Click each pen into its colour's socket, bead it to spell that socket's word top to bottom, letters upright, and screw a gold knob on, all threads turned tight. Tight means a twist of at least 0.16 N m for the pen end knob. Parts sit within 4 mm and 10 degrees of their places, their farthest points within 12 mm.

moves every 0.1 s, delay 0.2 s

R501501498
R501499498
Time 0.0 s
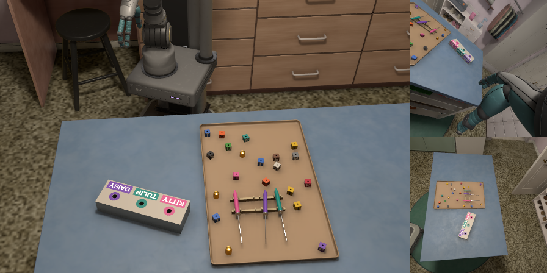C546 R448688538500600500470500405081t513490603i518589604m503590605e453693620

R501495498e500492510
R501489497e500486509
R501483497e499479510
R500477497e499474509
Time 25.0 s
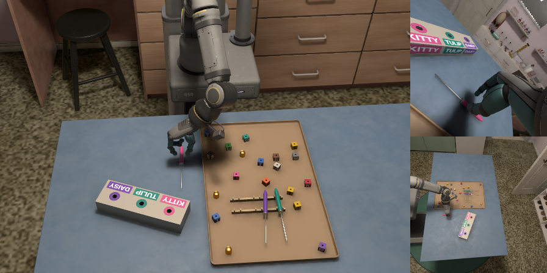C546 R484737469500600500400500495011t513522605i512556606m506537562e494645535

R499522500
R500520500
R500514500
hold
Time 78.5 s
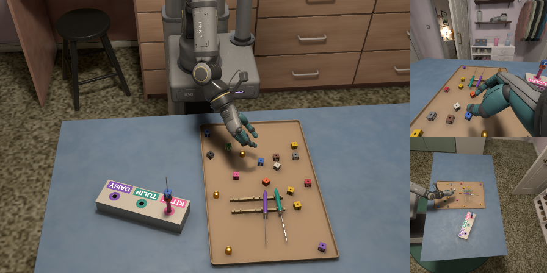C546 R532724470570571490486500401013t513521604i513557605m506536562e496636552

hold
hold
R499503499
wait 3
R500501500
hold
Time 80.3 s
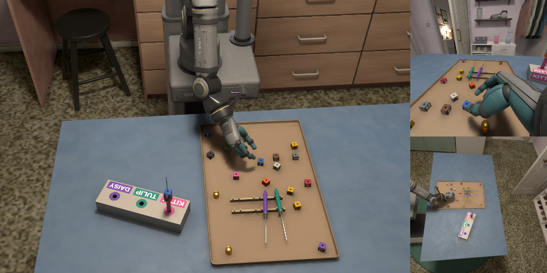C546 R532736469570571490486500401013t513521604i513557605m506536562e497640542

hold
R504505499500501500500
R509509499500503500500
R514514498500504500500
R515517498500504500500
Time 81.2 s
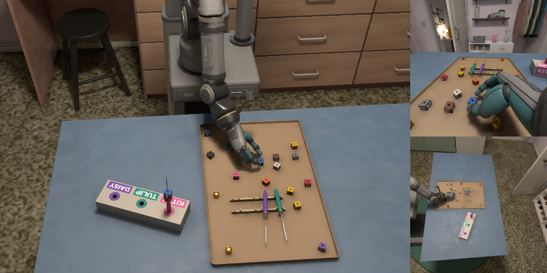C546 R537742469570571487482500402013t513521604i513557605m506536562e501643538

hold
hold
R500502500t499500500
hold
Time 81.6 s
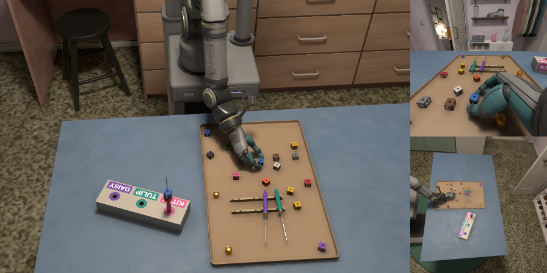C546 R537744469569571486481500402013t514521604i513557605m506536562e502645535

Rt499505500i500495500
hold
Ri500495500
Rt499505500i500495500
Ri500495500
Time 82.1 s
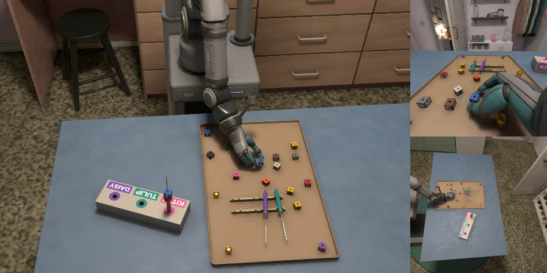C546 R538744469569571486481500402008t514525605i513554605m506536562e502645535

Rt499501500i500497500
Rt500505498i501494498m500500499
Rt500510497i502489496m500500497
Rt500514495i502487495
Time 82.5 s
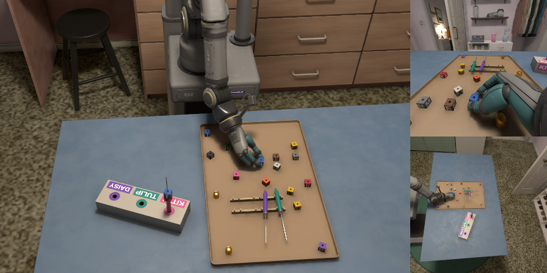C546 R538744469569571486481500402006t514526605i513551606m506536562e502645535

Rt500512496i501490496m500500497
Rt500513496i501489496m500500497
Rt500511496i502490496
R499497499t500512496i502489496m500500497
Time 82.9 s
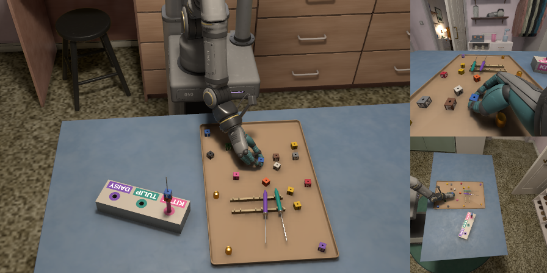C546 R538744469569571486481500402004t514527604i513550605m506537558e502645535

R498488498t500511497i502490497
R493476494t500507498i501494498m500500497
R485466489t500505499i500495499
R474461481i500494498m500501499
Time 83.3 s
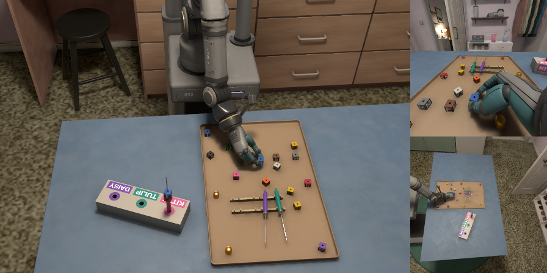C546 R537741468569571486481500402004t513527604i514551605m506537555e501643538

R464460473
R456463467
R452467464500501500500
R450469463
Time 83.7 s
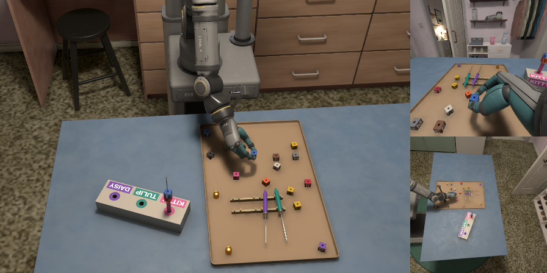C546 R530730462570571486481500402005t513526604i513550605m506537554e497640543

R449470463
R449470462
R449470462500501500500
R449471463
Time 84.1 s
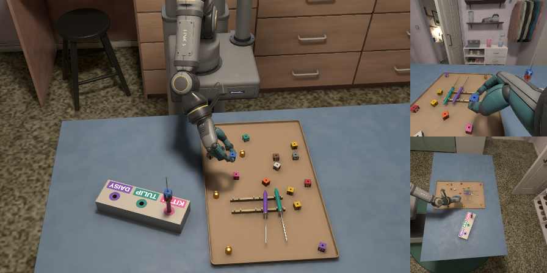C546 R515719450570570486480499402005t513526604i513550605m506537554e492640543

R450471463
R449471463501501501500
R450471463
R451472463
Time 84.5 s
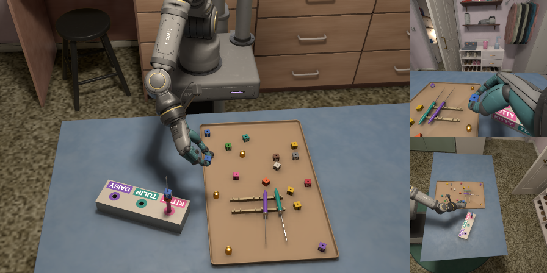C546 R499709438570570485480500402005t513526604i513550605m506537554e488643538

R453476465500501500500t502506498i501495498
R460485470
R470497477t501507498
R481504485499501500500t500508498i501493498
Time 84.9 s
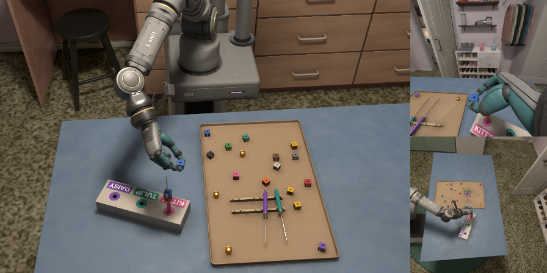C546 R484701426569571486479501402005t514526604i513551605m506538554e484649530

R490506492t500506499i501495499
hold
Rt500505499
Ri500494498
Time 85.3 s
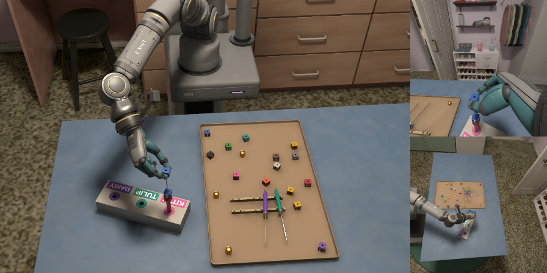C546 R478701421569571485479500402005t514527604i513551605m506538554e481656524

hold
hold
hold
R500500501
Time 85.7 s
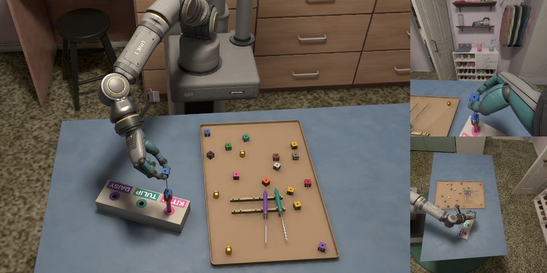C546 R477701421569571485478500402005t514527604i513551605m506538554e481656524

hold
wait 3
R501505500
R501509500
R501513500
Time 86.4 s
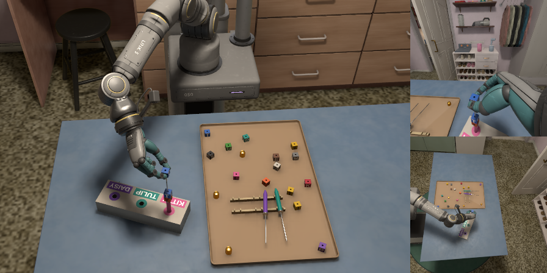C546 R477701421569571485478500402005t514527604i513551605m506538554e481656524

R500517500
R500524500
R500530501
R500533501
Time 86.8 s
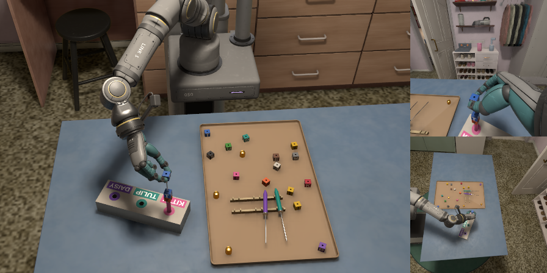C546 R478704421569571484478500402005t514527604i513551605m506538554e480656524

R500531500
R500523500
hold
hold
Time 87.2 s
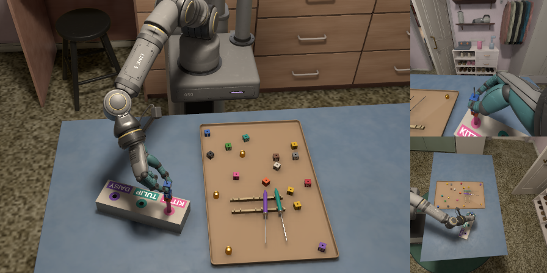C546 R478714421569571485478500402005t514527604i513551605m506538554e480658522

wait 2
Rt500503499i501497499
Rt499500500i500500501
Rt500499500i500501500
Rt500498500i500501500
Rt500498500i500502499
Rt500497500i500503500
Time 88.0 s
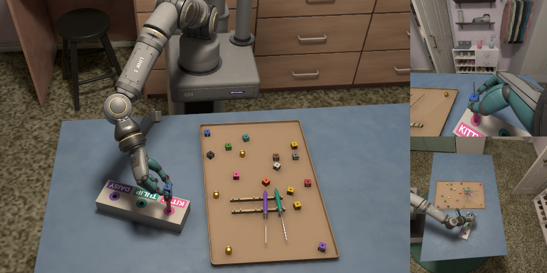C546 R478716421569571484478500402007t514526605i513552606m506538554e479659522

Rt500496500i500504500
Rm500500502
Rt499498500m500499506
Rm500499506
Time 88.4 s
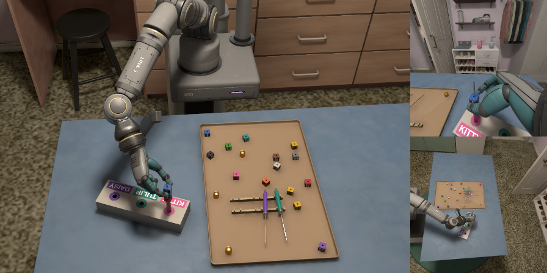C546 R478716421569571484478500402012t514522605i513556605m506538554e479659522

Rm499500505
Rm499500502
R497496501m500500502
R492488503500501500500
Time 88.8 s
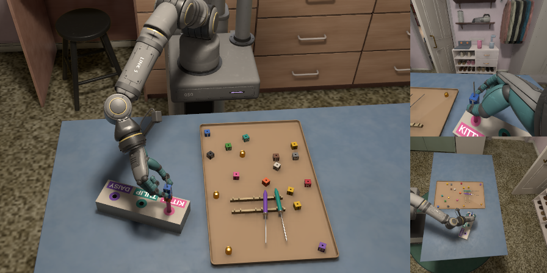C546 R478716421569571484478500402014t513521605i513557605m505537561e479659522

R490479508499505499500m500500501
R493473517498511498500
R507477526497517497500
R525488533496521497500
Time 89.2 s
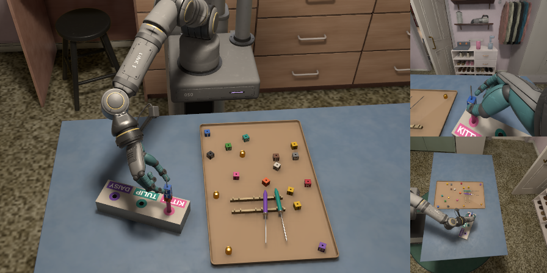C546 R476712423569570482476499403014t513521605i513557605m505536562e479658523

R539501536496523497500
R545510537496523498500
R546515537498522498500
R543516535499520498500
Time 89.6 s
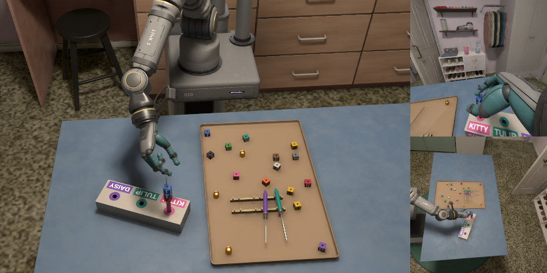C546 R482707431565566464455496411014t513521605i513557605m505536562e485645535

R541516533499519497500
R539515531498518497500
R539515531498518497500
R539514531498518497500
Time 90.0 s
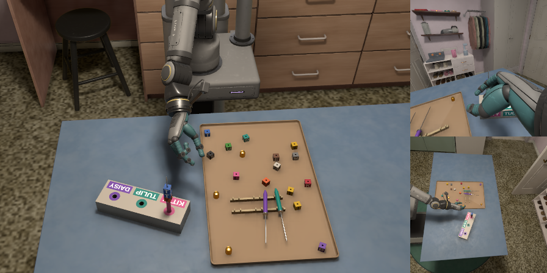C546 R496710442557563448436495423014t513521605i513557605m505536562e493638547

R542515533498519497500
R548516537497520497500
R553518541497521497500
R557520545497521497500e528502507
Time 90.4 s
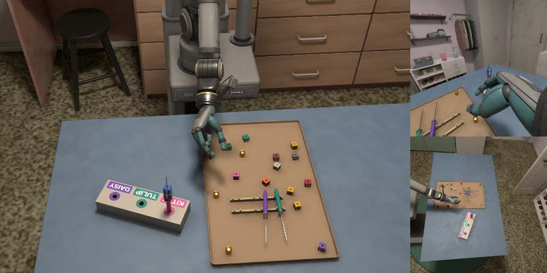C546 R509714451548560436423495437014t513521605i513557605m505536562e500636554

R558521546497520497500
R559520546496518497500
R559520546496516497500
R560519545496514496500
